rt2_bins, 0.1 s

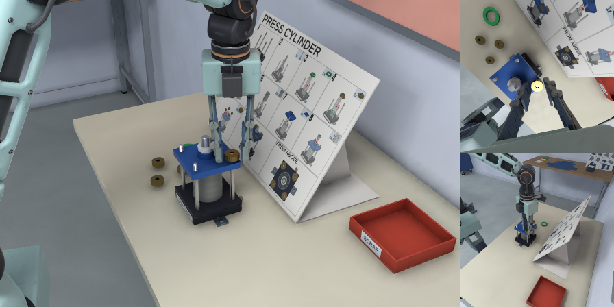R 437 274 939, 0 0 -100, 98 -18 0, 34. Base. Camera 256 -566 1474, 17 83 -54, 98 -21 -1

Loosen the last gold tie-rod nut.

0 128 128 128 128 128 82 193 128 128 128
